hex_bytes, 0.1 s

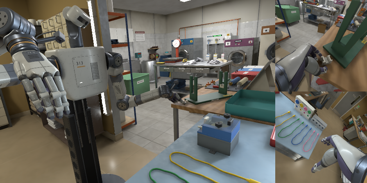R -217 120 381, 0 100 0, 74 0 -68, 96, tips 15 -12 123, 21 106 124, 4 106 125, -13 107 122, -28 104 102. L 309 429 1199, 71 70 -1, -3 1 -100, 28, tips 15 -17 124, 15 -77 126, 6 -44 75, -10 -40 66, -22 -39 60. Base. Camera 444, -2 26 97, 100 8 0

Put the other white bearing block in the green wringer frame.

800800800800800800000800800800800800800800800800800800800800800800800800800800800800C347F47C18007F7842809800800800800800800800800800800800800
